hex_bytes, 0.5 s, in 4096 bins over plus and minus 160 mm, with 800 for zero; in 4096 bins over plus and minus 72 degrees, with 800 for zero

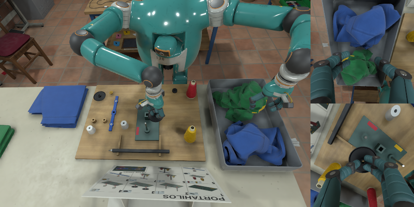R -36 650 387, 0 100 -2, -60 2 80, 7, tips 0 -13 145, 12 13 146, -12 9 146. L 392 584 365, 0 100 0, -100 0 3, 58, tips 0 38 145, 12 -37 147, -12 -37 147. Base. Camera 1622, -5 83 56, 100 6 0

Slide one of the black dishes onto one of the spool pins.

A8285B85F800800800FFF80080080080080080080080080080080080080080080089D800800800800800800800800800800800800
